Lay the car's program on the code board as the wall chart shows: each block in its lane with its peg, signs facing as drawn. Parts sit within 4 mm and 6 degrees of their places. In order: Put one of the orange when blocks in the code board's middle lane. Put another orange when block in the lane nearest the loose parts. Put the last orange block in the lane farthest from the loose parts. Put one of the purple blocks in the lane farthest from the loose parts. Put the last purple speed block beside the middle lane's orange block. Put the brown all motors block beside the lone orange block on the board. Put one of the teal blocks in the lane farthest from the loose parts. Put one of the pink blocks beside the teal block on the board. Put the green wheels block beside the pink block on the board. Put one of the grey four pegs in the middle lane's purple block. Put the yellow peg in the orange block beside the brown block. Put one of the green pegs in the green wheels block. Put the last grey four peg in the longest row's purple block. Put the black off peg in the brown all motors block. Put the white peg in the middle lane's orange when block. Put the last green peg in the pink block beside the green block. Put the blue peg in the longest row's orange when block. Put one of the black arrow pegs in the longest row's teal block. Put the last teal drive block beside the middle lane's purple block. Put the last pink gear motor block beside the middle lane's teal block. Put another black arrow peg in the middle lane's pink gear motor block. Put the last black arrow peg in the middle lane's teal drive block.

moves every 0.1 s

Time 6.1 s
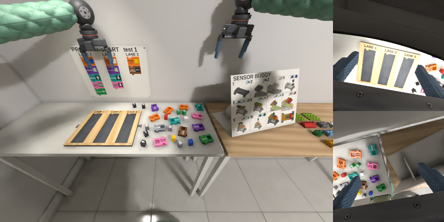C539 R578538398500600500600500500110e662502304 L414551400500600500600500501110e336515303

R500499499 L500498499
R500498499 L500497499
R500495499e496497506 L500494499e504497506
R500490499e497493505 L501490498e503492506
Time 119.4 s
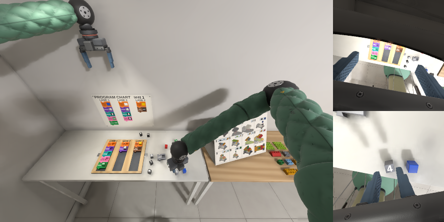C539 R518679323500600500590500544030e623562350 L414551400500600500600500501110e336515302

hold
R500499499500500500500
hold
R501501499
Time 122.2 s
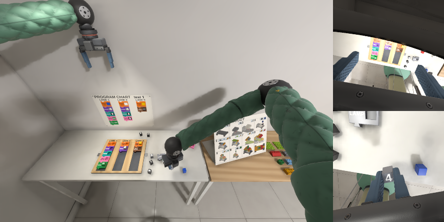C539 R507675327499600499592501540019e616562354 L414551400500600500600500501110e336515302

R440496520499506501500
R439498520499507501500
R438498520498507501500e447512514
R439498520498507502500e447511511
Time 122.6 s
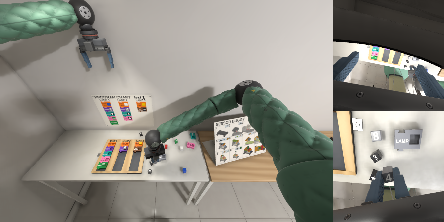C539 R481674336499600496595503531019e594566360 L415551400500600500600500501110e337515301

R439498520499507502500
R438498520499507502500
R439499520499507502500
R438499521499507502500
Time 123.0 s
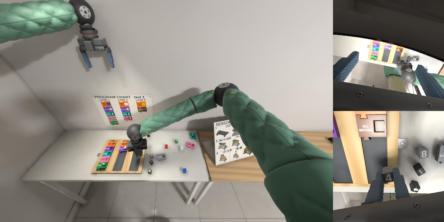C539 R454674345496600493598505521019e572571363 L415551399500600500600500501110e337515302

R438499521499507502500
R439499521499507502500
R439498521499507502500
R439500521499507502500
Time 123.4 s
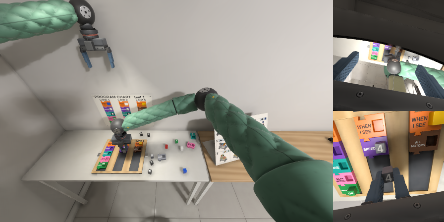C539 R427674354493599491599507510019e550577362 L415551399500600500600500501110e337515302

R443502520500506502500
R450505517500505502500
R460507514500505502500
R475507510
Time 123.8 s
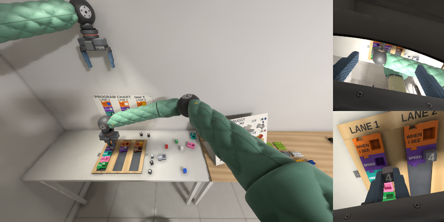C539 R404676362491599490600510501019e531583357 L416551399500600500600500501110e338515302

R487506505
R496502501500501500500
R501499500
hold
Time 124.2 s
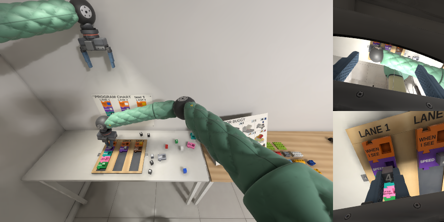C539 R401678363490599490600510500019e527585355 L416551399500600500600500501110e338515302

hold
R501504499
R501509499
R502508499
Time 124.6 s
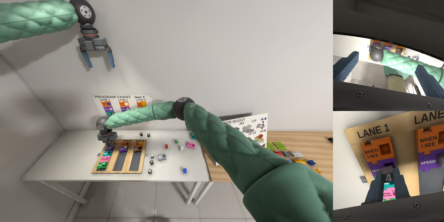C539 R401680363490599490600510500019e526586355 L416551399500600500600500501110e338515302

R502505500
R503502501501500499500
R503501501502500498500
R501502499504500496500
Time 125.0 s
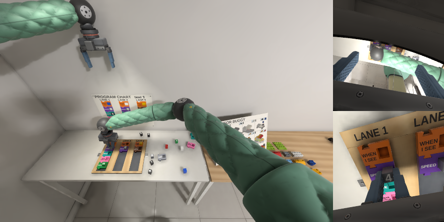C539 R401683364492599491600508500019e526587355 L416551399500600500600500501110e338515302

R500504498506500494500
R500504498506500495500
R500502499505500496500
R501500499
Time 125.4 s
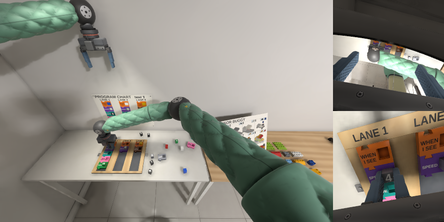C539 R401685364499600499600501500019e520584353 L416551399500600500600500501110e338515302

R501499499501500499500
hold
hold
R501498499500500500511
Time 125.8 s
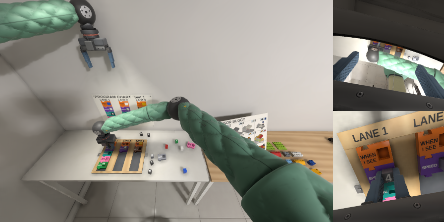C539 R401685364500600500600500500019e519584353 L416551399500600500600500501110e338515302

hold
hold
hold
hold
R501495499
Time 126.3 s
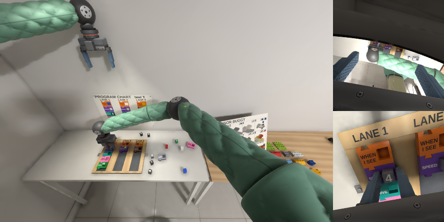C539 R401685364500600500600500500030e519584353 L416551399500600500600500501110e338515302

R501490499
R503486498500501500500
R508485496500502500500e502493502
R519487493500506500500
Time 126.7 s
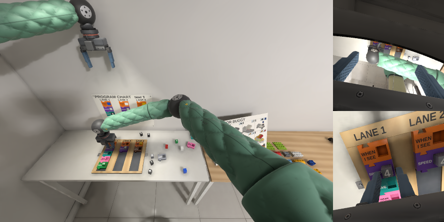C539 R402681363500600500600500499030e521580354 L416551399500600500600500501110e338515302

R532489489500511500500
R547493484500516500500
R558495481500519500500
R562498479500521500500
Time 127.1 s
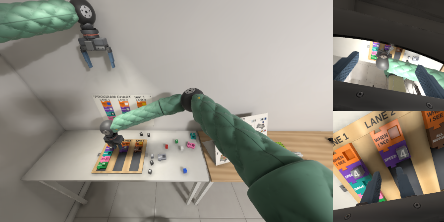C539 R421677357500600500597500477030e539575360 L416551399500600500600500501110e338515302

R564499477500522500500
R564499477500522500500
R563499478499522500500
R564500478499522500500
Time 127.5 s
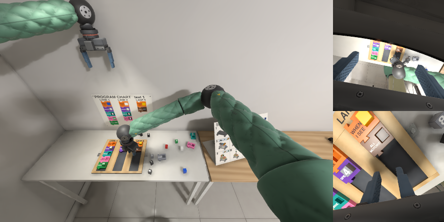C539 R447677348499600501585501447030e563573363 L416551399500600500600500501110e337515302

R562501479500521499500
R557501480500519499500
R548501483499516500500e541504494
R536502487499512500500
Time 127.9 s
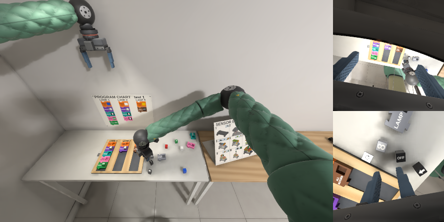C539 R471678340499600500567501425030e585573361 L415551399500600500600500501110e337515302

R523502492500508499500
R510501496500504499500
hold
R501499499
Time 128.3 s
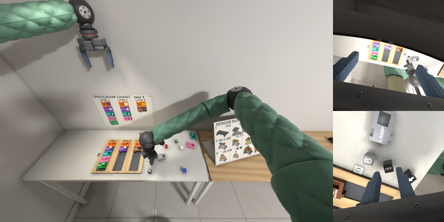C539 R476679338500600500561500420030e590574360 L415551400500600500600500501110e337515302

hold
hold
hold
R501508499
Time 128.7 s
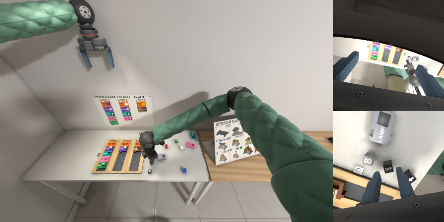C539 R477679338500600500561500421030e590574360 L415551399500600500600500501110e337515302

R501516499
R501517499
R501514499
R501509499
